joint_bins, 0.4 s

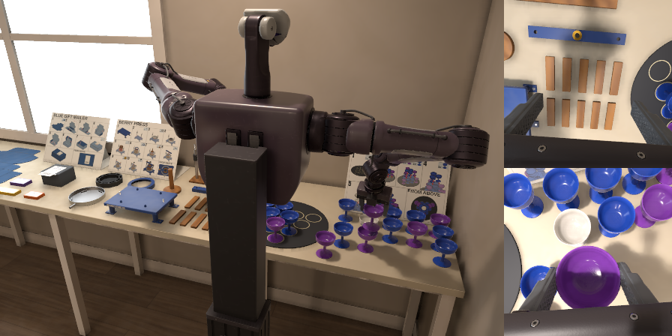R joints 78 90 -107 129 -47 -34 -53, 387 -341 175, 40 -7 -91, -18 -98 0, 72. L joints 115 49 -130 85 -70 18 123, 532 354 266, 0 0 -100, 0 -100 0, 110. Torso joints 916. Base. Camera -888 -314 877, 86 30 -41, 33 -94 -1

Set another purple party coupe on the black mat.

141 66 128 123 104 125 154 148 128 128 128 128 128 128 128 255 128 128 128 128
